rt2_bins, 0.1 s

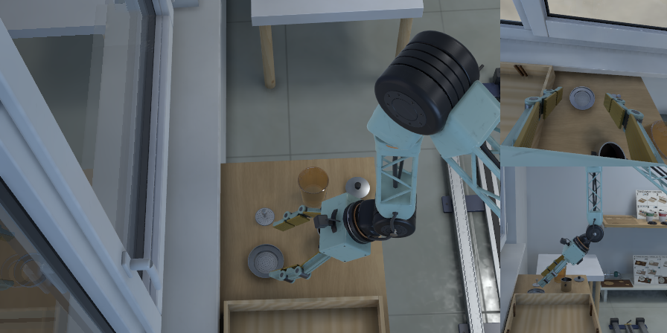R 693 -374 93, 69 -6 -72, -9 -100 0, 108. Camera 646 343 1870, 6 -46 -88, -100 1 -7

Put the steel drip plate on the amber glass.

0 132 128 122 128 128 128 98
